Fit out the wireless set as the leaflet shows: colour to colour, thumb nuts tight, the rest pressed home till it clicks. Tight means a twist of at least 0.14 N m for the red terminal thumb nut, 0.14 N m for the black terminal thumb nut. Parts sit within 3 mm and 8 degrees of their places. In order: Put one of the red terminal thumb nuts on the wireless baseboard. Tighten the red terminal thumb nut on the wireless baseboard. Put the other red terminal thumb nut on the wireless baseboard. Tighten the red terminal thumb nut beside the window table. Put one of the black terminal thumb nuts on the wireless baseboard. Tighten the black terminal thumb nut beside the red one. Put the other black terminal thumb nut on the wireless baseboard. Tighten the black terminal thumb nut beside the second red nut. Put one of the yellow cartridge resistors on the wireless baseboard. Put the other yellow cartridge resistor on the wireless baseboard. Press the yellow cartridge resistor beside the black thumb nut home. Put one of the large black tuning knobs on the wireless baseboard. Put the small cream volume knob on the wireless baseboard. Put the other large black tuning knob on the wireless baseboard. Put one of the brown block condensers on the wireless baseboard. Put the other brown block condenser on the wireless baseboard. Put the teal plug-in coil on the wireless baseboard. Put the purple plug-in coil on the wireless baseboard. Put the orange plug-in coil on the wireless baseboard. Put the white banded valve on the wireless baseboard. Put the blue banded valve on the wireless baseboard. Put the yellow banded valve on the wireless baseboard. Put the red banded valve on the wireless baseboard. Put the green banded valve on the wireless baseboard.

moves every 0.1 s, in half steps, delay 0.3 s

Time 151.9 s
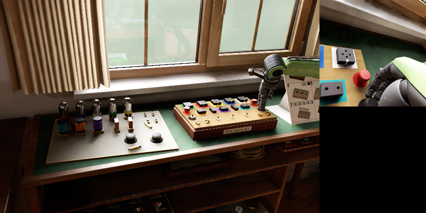C525 R616622524497600492537508592026t513526624i525564625m506570626r490543556e682569506

Rt501507498i500496499m500496498r500501499
Rt501513496i499492498m500493497r500500497
Rt502514495i499492498m500491497
R500500500500508500500t502514495i499493498m500490496r500500497
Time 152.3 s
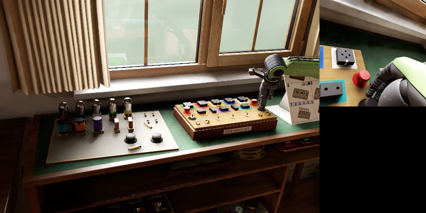C525 R616622524497600492537508593022t515529625i524567626m506566626r490540566e683569506

R500498500500518500500t502517494i499492498m500489496r500500497
R500498500501528497500i499493498m500490496r500500497
R500498500501536497500t502520494i499492498m499489496r500500497
R501498497503542498500t503523492i499491497m499487495r500501497
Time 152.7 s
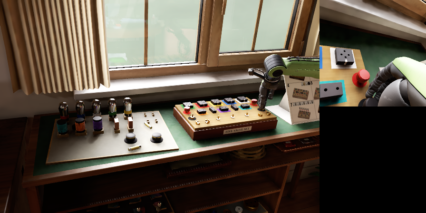C525 R616622524496600493541508591018t515530624i524563625m506565625r490540563e682569506

R502498499503544498500t505525491i498491497m499485494r500501497
R502498499502544496500t507526490i498490497
R502498499502542496500t509526490m499484493r500501498
R502498496503532498500i498492497
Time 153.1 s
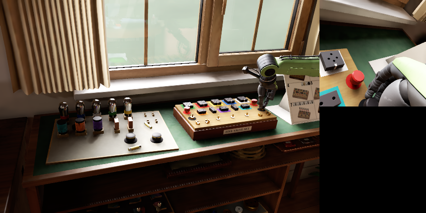C525 R616622524496600495564506576017t512531624i524562625m506566625r490541559e676565502

R502498496502522499500t513526490r500501499
R503498498502512499500
Rt515525490r500501499
R504498495
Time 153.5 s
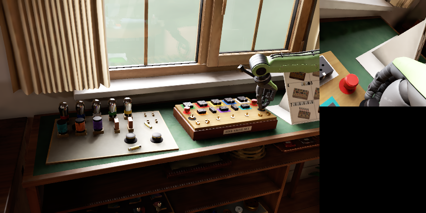C525 R616622525497600498582504557015t508532623i524560624m507566625r490542556e668558498

Rt517525491
Rt513519494i498495498m499487495
Rt504507499i499498500m500495499
R503498498500504500500t500499500i500501500m500501500
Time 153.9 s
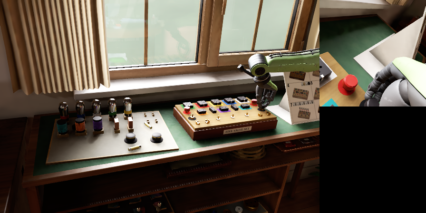C525 R616622525497600499584503555015t508532623i524560624m507566626r490543555e667557498

Rt500498500i500502500m500502500
R501498497499502498500t501498500i500503500m500504500
R499488498t501498500i500503500m500504500
R497474502498500497500m500501500
R489452512491500494500
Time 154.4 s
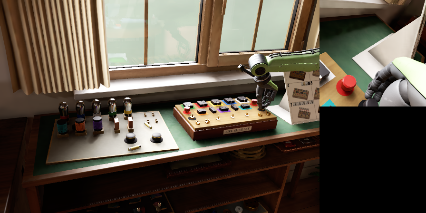C525 R616622524497600499584503554021t507529623i525563625m507568626r490543555e666556498

R482434523483502492500t503498500i499501500m500498500r500498504
R484426538477502493500t505498501i499502501r500497506
R494426551478500495500t505497501i499503501m499500500r500497507
R503434564483498499500i500503500r500499506
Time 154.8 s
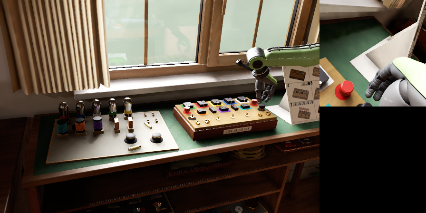C525 R615614526501600494585503553024t508528623i525565625m507570626r490543555e664553499

R509446570489496502500t502499500i500502500r500500504
R514464562r500501503
R517482549500498500500
R512494526
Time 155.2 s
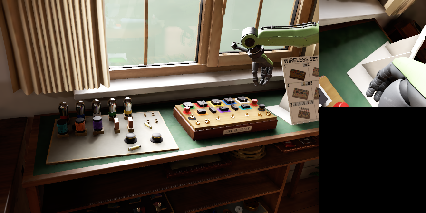C525 R614599537503598479585509553029t513525624i524568625m506569626r490540564e658536505

Rt501500500
hold
hold
hold
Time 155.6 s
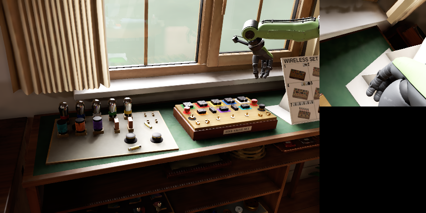C525 R617596546503597478584509554029t514525624i524569625m506569626r490540566e660533511

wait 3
B501500500
B505500500
B510500500
B516500500
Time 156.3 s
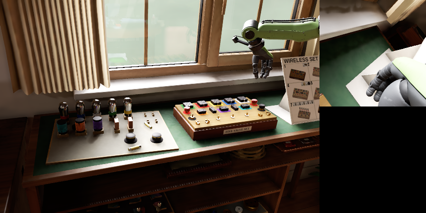C525 R617596546503598478584509554029t515525624i524569625m506569626r490540566e660533511

B521500500
R499500498 B526500500
B531500500
B536500499
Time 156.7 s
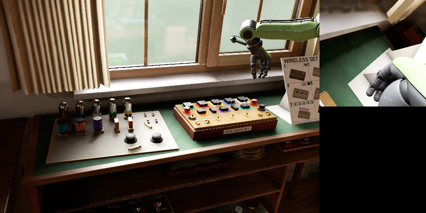C525 R613596544503598478584509554029t515525624i524569625m506569626r490540566e656533510

B540500499
B545500499
B549500500
B553500500
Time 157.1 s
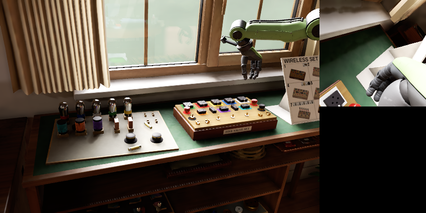C525 R601596540503598478584509554029t515525624i524569625m506569626r490540566e643533505

B557500499
R499500498500500500500 B560500499
B563500499
B566500500
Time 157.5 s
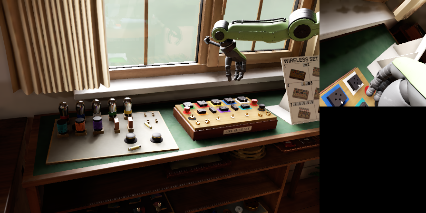C525 R581596533503598478584509553029t515525624i524569625m506569626r490540566e624533499

B568500499
B570500499
B572500499
B573500499
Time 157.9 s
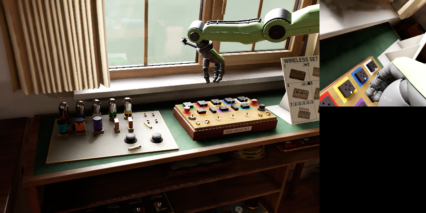C525 R555596525503598478584509553029t515525624i524569625m506569626r490540566e598533490

B573500499
B574500499
B574500500
B574500500
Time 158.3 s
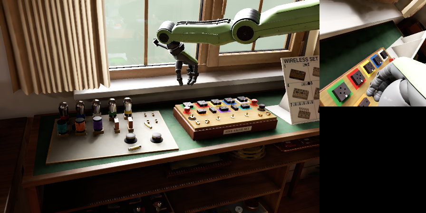C525 R526596515503598478584509553029t515525624i524569625m506569626r490540566e568533480

B573500499
B572500499
B570500499
B568500499
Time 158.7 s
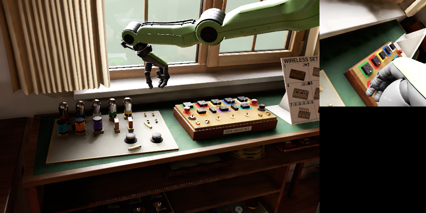C525 R495596505503598478584509553029t515525624i524569625m506569626r490540566e538533470

B566500499
B563500499
B560500499
B557500500
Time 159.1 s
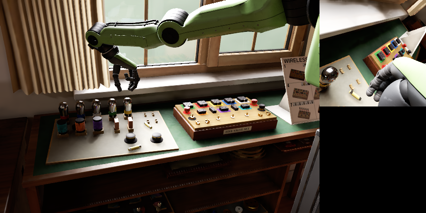C525 R466596495503598478584509553029t515525624i524569625m506569626r490540566e509533460

B554500500
B550500500
B545500499
B540500499
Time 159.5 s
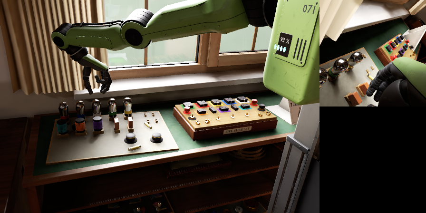C525 R441596487503598478585509553029t515525624i524569625m506569626r490540566e484533452

B536500500
B532500500
B527500500
B521500500
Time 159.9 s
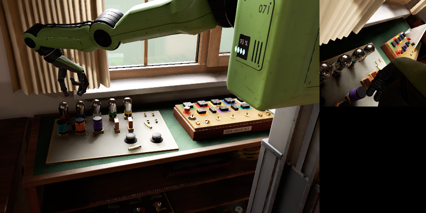C525 R422596481503598478585509552029t515525624i524569625m506569626r490540566e465533445

B516500500
B511500500
hold
hold
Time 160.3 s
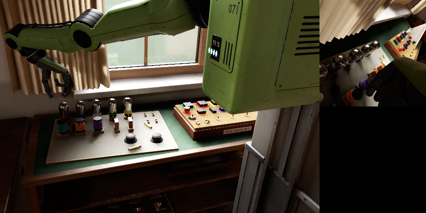C525 R410596477503598478585509552029t515525624i524569625m506569626r490540566e453533442

hold
hold
hold
hold
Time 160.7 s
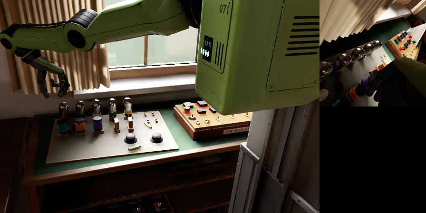C525 R408596476503598478585509552029t515525624i524569625m506569626r490540566e451533441

R500504500
R502518499e500518500
R502534499e500536500
R500546500e500544500
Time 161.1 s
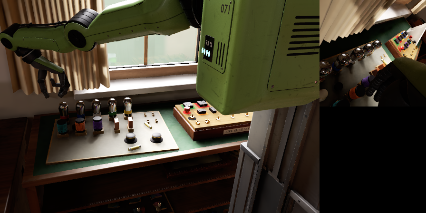C525 R408596476503598478585509552029t515525624i524569625m506569626r490540566e451533441

R498550501e499542498
R500550500e499542498
R499542498e500542500
R499540498e500544500
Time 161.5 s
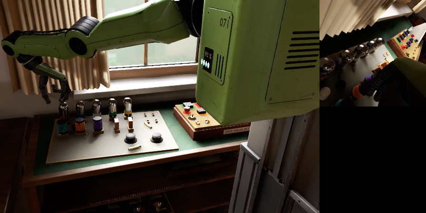C525 R408603476503598478585509552029t515525624i524569625m506569626r490540566e451539441

R500536500e501544502
R500524500e501536502
hold
hold
